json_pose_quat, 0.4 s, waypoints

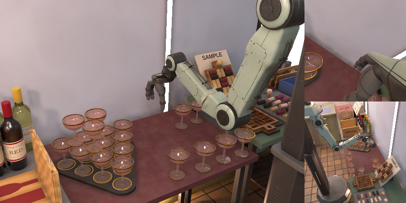R 654 50 935, -1 1 -100, 100 -3 -1, 95, tips 19 -1 149, 31 113 150, 8 113 150, -13 49 79. Base. Camera -546 779 1638, 77 -45 -45, -50 -87 2
{"arm": {"position": [0.654, 0.050, 0.935], "rotation": [0.004, -0.717, -0.697, 0.000], "gripper": 0.095, "thumb": [0.019, -0.001, 0.149], "index": [0.031, 0.113, 0.150], "middle": [0.008, 0.113, 0.150], "ring": [-0.013, 0.049, 0.079]}, "base": [0.000, 0.000, 0.000]}

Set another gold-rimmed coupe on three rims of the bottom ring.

{"arm": {"position": [0.671, -0.101, 0.891], "rotation": [0.004, -0.762, -0.647, 0.000], "thumb": [0.019, 0.000, 0.149]}}
